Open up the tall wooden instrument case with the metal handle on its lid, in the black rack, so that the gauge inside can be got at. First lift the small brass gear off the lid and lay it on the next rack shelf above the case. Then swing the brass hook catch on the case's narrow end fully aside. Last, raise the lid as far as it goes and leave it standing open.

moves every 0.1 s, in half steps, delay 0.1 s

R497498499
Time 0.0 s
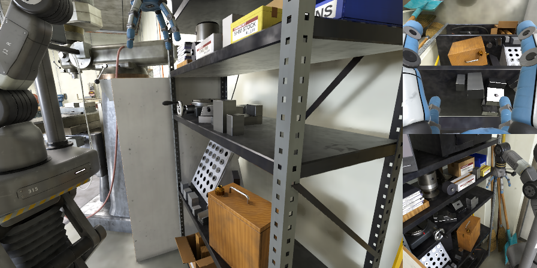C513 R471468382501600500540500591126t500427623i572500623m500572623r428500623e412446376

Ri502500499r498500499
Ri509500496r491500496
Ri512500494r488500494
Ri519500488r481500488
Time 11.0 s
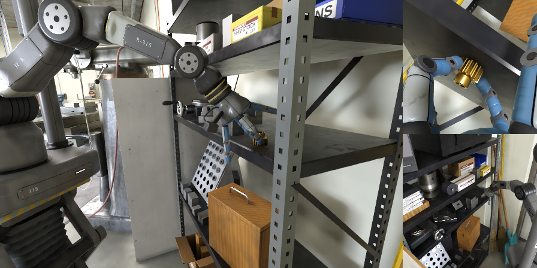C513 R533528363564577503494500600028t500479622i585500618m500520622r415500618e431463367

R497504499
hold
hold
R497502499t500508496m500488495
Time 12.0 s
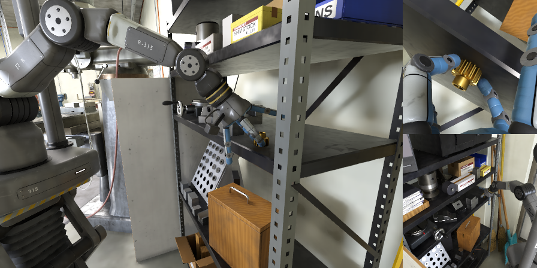C513 R533529363564577503494500600036t500475622i585500618m500524623r415500618e431464367

R486484498t500497501i506500495r494500496
R476472496i508500494r495500496
R467460496r495500496
R458450496i505500496r495500495
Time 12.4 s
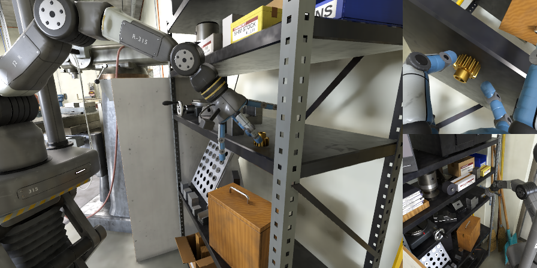C513 R530525363564576503494500600046t500470623i592500612m500530623r409500613e429461367

R456448497r497500497
R465458497r497500497
R479474497
R489486496r497500497
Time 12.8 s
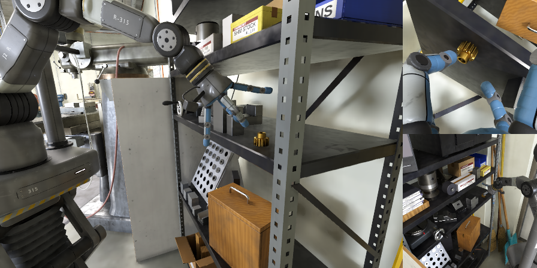C513 R522516363564576503494500600046t500470623i596500609m500530623r408500612e421452367

R495494498
hold
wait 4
R496496500
hold
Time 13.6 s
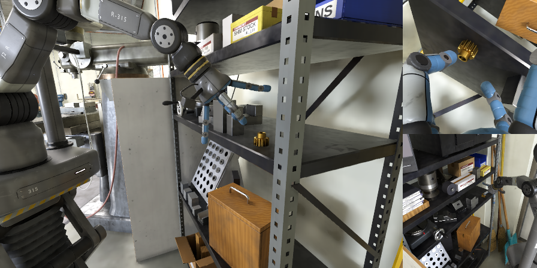C513 R522515363564577503494500600046t500470623i596500609m500530623r409500613e420451367

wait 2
R496498497t500503500i497500503m500499501r499500500
Rt500514501i483500512m500496504r515500510
Rt500532498i453500522m500493507r545500519
Rt500545490i434500520m500494507r566500517
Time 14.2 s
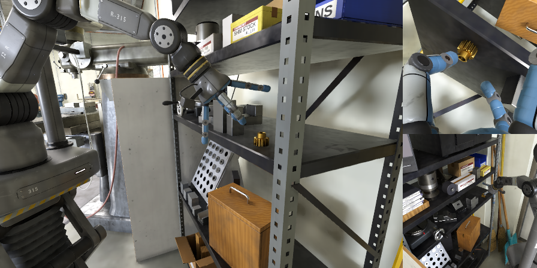C513 R522515363564577503494500600042t500474624i592500612m500529624r410500614e420451368

Rt500538487i438500511m500490503r554500510
Rt500525487m500493501r533500502
hold
Rt500505496r507500499
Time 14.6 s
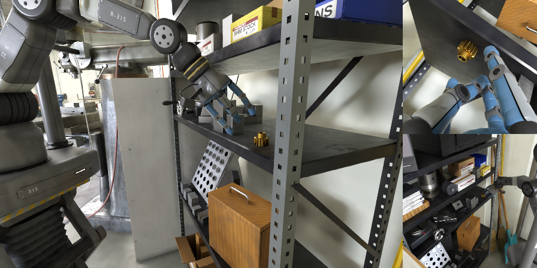C513 R522515363564577503494500600000t500518615i527500632m500523631r470500632e420451368

Rt500505496m500497500r509500499
R492498502503500501500t500504497
R484502504504504500500t500503497m500497500
R466510508507510501500t500505495
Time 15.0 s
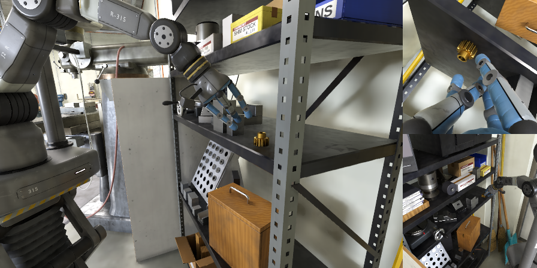C513 R521516363564577504494500600000t500519614i519500631m500525632r479500631e419451368

R446518518513518503500t500505496
R436528527517522503500t500506495r500500499
R434538537520524504500m500494499r499500500
R439550548520524504500t500503497r499500500
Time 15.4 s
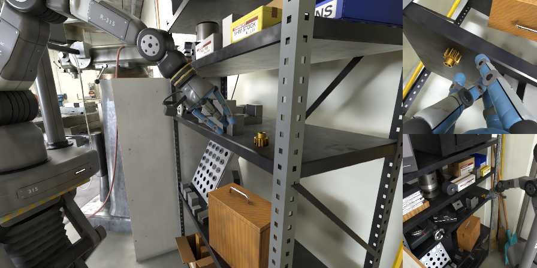C513 R512520367564577503506491599000t500519614i519500631m500526632r483500631e413447369

R452558557521522503500m500495499
R462562563521520503500m500494498r501500500
R466566566521518503500t500505495m500494498
R470560562521516501500
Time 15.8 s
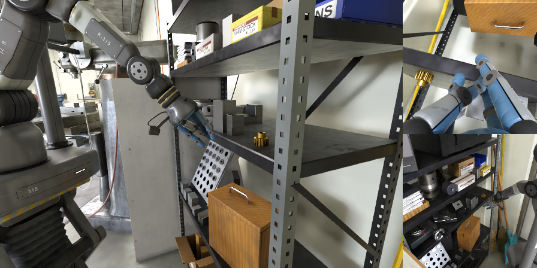C513 R502532379563578505523476594000t500519614i519500631m500525632r482500631e412446374

R477550554518512500500m500493498
R483542546516510501500t500505495m500495499
R486544547518510500500t500505496m500496499
R490554556521512498500t500506495
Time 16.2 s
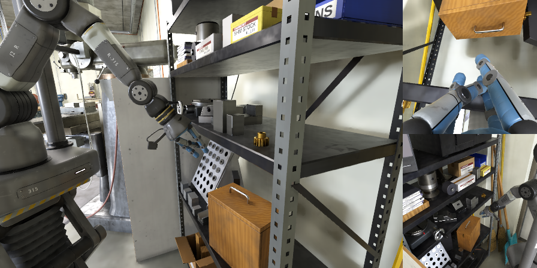C513 R497546392563577509533463587000t500520613i519500631m500523631r482500631e418450380

R494566565524514499500t500505495
R502572571526514498500t500503497
R505570569529516495500
R505570569530516494500t500504496
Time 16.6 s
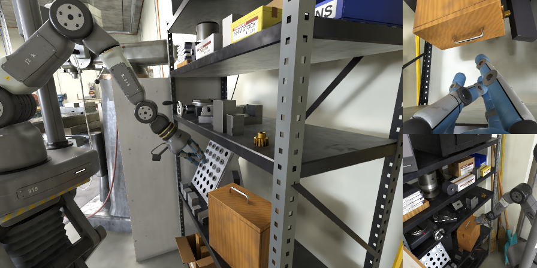C513 R497558404565575515540450576000t500521612i519500631m500524631r483500631e425458386

R505570569532514493500m500496499
R505572569532514493500
R505568564532512493500t500504495
R506562557532512493500t500502497
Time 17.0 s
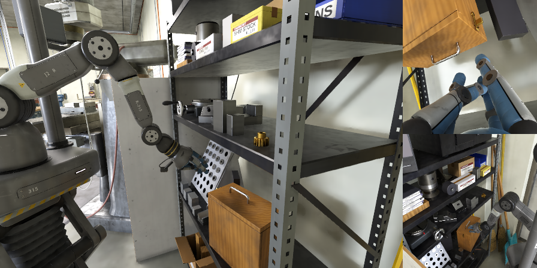C513 R499576422571566525546430555000t500521612i519500631m500524630r483500631e434478398

R505548547529510495500t500504496
R503532532520506495500t500502498
R500518518512502496500
R499506507505500497500
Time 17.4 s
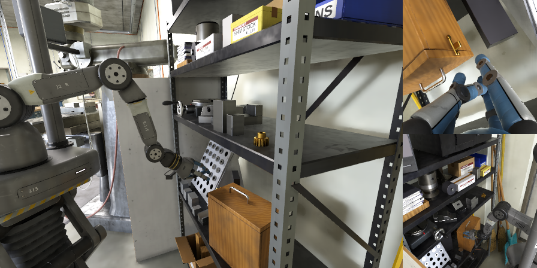C513 R500585430575559531546421540000t500520612i519500631m500524630r483500631e436488402

hold
hold
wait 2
R499496498
R501496497
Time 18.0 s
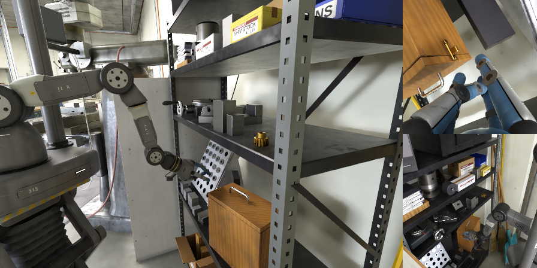C513 R500587431575557532545419538000t500520612i519500631m500524630r483500631e436489402

hold
hold
hold
R504502503
R511508508
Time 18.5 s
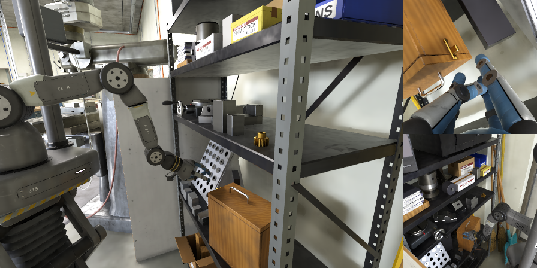C513 R501587431575557532545419538000t500520612i519500631m500524630r483500631e436490402

R522516513
R533524517t500503497
R535530516t500503498
R531530514500502500500t500503497
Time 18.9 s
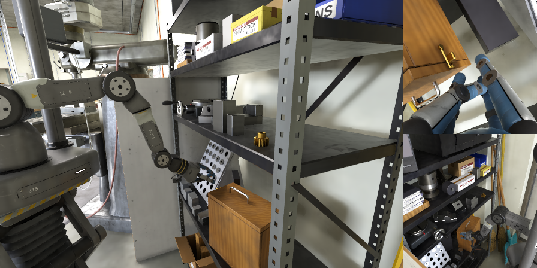C513 R508592435575557532545419538000t500520612i519500631m500524630r483500631e437498403

R517524507t500503498
R503518501
R492512493t500503497
R485508487t500504496r499500500
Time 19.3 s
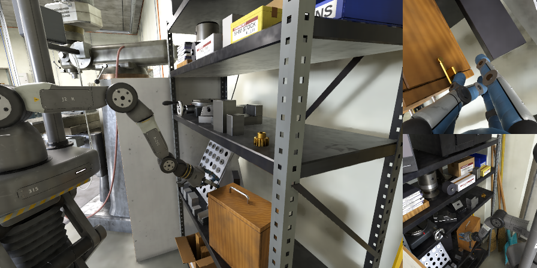C513 R510597436576557532545419538000t500520613i519500631m500524630r483500631e438503403

R479510486r498500500
R478514487t500502498
R480516487r499500500
R487510491
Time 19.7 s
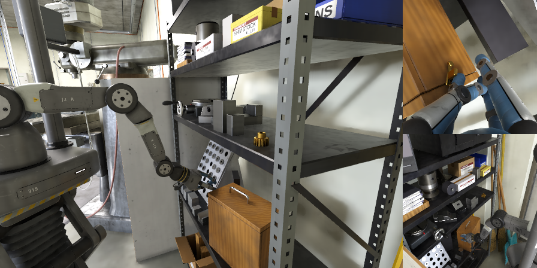C513 R507599433576557531545419538000t500520612i519500631m500524630r482500631e438504403

R489506492
R493502495
Rt500502498
hold
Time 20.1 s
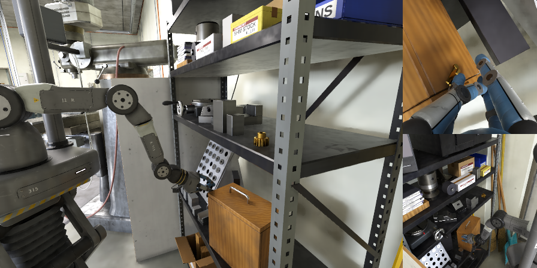C513 R505600432576557532545419538000t500520612i519500631m500524630r482500630e438505403

Rt500503497
Rt500502498
Rt500503497
R496498500499496498500t500502498
R496492500498492496500t500503497
R492480497495488494500t500502498r501500500
R489466496490482489500t500503497
R486456489488478488500t500502498
